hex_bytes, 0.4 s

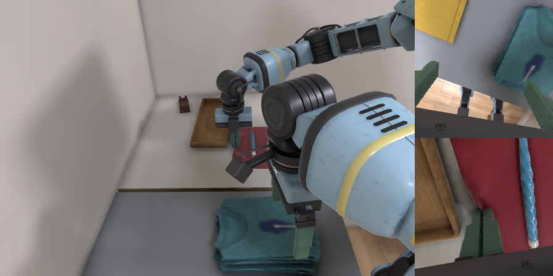R 42 643 918, 3 100 -1, 100 -3 -8, 2. L 97 427 386, 0 100 0, -11 0 99, 110. Base. Camera 656, -4 56 83, 100 8 0

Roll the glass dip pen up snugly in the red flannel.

80387F6D09A68027FEFFF800800800800800800000800800800
